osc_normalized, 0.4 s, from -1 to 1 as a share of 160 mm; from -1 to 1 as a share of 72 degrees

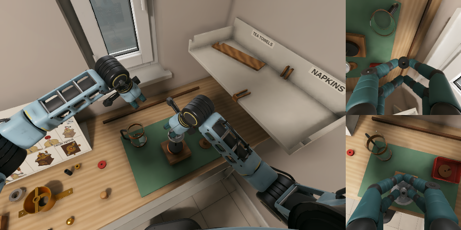R 468 -71 214, 37 24 -90, 53 -85 0, 0, tips 19 -7 130, 19 6 130, -19 16 132, -19 -15 132. L 587 61 278, 40 -13 -91, 80 53 28, 15, tips 19 16 131, 19 -15 131, -19 -6 128, -19 6 128. Base. Camera 127 -12 759, 59 -10 -80, -16 -99 0

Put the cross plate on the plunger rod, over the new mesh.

[0.001, 0.002, -0.059, 0.000, 0.000, 0.000, 1.00, 0.000, 0.000, 0.000, 0.000, 0.000, 0.000, 0.000, 0.000, 0.000, 0.000, 0.000, 0.000, 0.000, 0.000, 0.000, 0.000, 0.000, 0.000, 1.00, 0.000, 0.000, 0.000, 0.000, 0.000, 0.000, 0.000, 0.000, 0.000, 0.000, 0.000, 0.000, 0.000, 0.000, 0.000]
